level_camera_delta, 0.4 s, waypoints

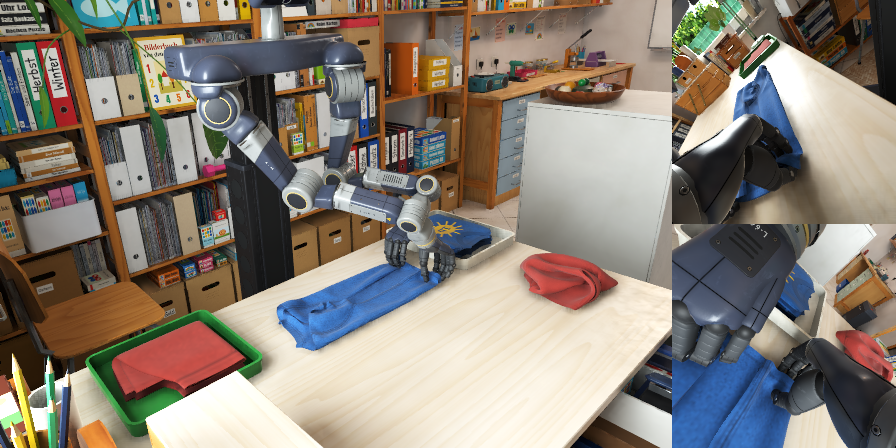R 234 701 1283, -5 100 -4, 75 6 66, 22, tips 15 27 125, 21 68 126, 4 60 125, -13 61 121, -28 64 110. L 145 700 1382, -6 100 -6, 75 8 65, 18, tips 15 -26 125, 21 -58 126, 4 -60 125, -12 -61 122, -28 -62 109. Base. Camera 717, -2 38 92, 100 5 0

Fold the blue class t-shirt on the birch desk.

R498505499499500501483t500509499i500490499m500491499r500492500l500490500 L500505501500500501482t500490500i500507500m500507501r500508500l500508500
